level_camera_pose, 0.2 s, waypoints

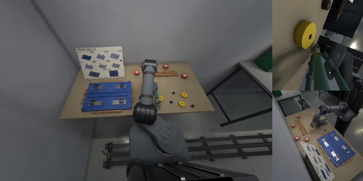R 176 702 318, 24 40 -88, 89 -45 4, 43. Base. Camera 734, 0 83 56, 100 0 0
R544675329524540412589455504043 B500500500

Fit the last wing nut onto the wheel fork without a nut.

R544676329524540412589455504053
